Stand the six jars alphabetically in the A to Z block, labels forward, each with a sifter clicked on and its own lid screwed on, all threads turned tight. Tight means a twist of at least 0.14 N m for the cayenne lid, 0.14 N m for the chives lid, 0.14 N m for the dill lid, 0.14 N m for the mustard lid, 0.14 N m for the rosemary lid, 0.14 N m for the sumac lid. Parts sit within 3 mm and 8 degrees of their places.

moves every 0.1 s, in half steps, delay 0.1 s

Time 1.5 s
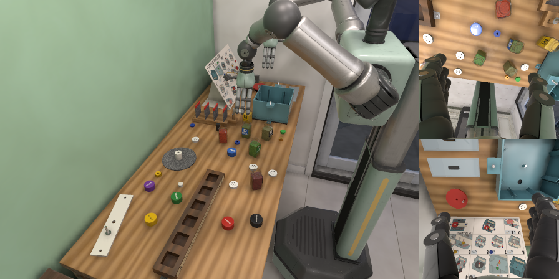C537 R585648634501600499471499404126t500425645i523574647m500574647r477574647e653558615 L535648517500600500529500596126t500576645i523426647m500426647r477426647e550547442

B502468474
B502476481
B501486489
hold
hold
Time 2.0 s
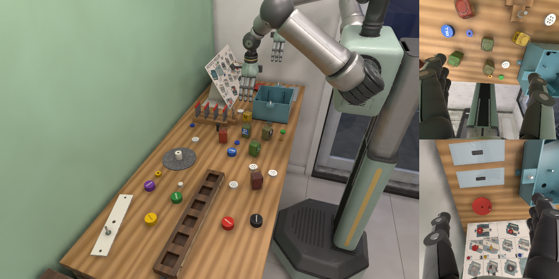C537 R600648652501600499464499407126t500425645i523574647m500574647r477574647e669558630 L542648539500600500536500593126t500576645i523426647m500426647r477426647e551547467

hold
hold
hold
hold
hold
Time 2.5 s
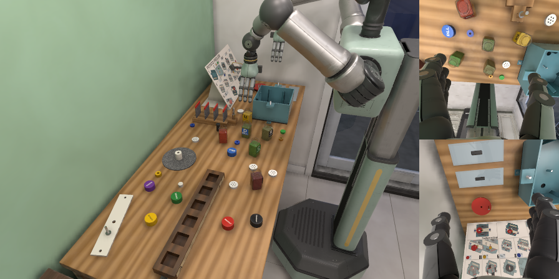C537 R600648651501600499464499407126t500425645i523574647m500574647r477574647e669558630 L542648539500600501536500593126t500576645i523426647m500426647r477426647e551547467

hold
hold
hold
R500498487 L509504495500488500500t500498500i500502500m500502500r500502500
R497498472e495486494 L522514495500474500500t500494500i500506500m500506500r500506500
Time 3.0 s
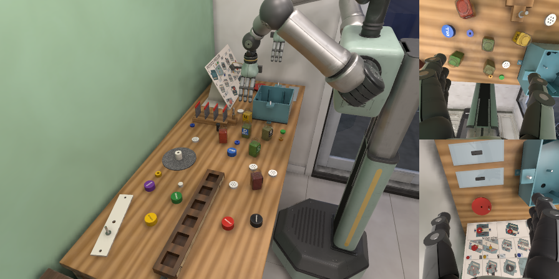C537 R599648650501600499464500407126t500425645i523574647m500574647r477574647e669558630 L542648538500600501533499594126t500575645i523426647m500426647r477426647e551548467

R494498449e492470484 L538536490500452500500t500491500i500509500m500509500r500509500
R490498427e491462478 L550560484500432500500t500490500i500510500m500510500r500510500
R488498410e489472483 L560586481501416502500t500490500i500510500m500510500r500510500
R487496403e488484490 L565602483501410502500t500492500i500511500m500511500r500511500
R486498406 L563600484500414500500t500493500i500511500m500511500r500511500
